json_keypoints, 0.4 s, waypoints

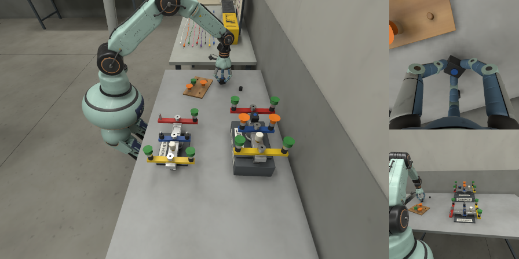R 525 197 41, 1 0 -100, 89 46 1, 29, tips 0 -23 146, 20 11 146, -20 11 146. Base. Camera 454 -877 723, -7 68 -73, 100 7 -3
{"arm": {"points": [524.4, 196.6, 160.6, 503.3, 185.6, 40.4, 546.8, 208.5, 40.7], "thumb": [0.0, -22.8, 145.8], "index": [19.6, 11.1, 145.7], "middle": [-19.6, 10.9, 146.0]}, "base": [0.0, 0.0, 0.000]}

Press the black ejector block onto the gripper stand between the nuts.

{"arm": {"points": [471.5, 82.3, 248.9, 459.3, 70.4, 128.9, 484.2, 93.9, 128.9], "thumb": [0.0, -14.0, 142.5], "index": [7.8, 4.1, 140.6], "middle": [-7.4, 4.0, 140.8]}}
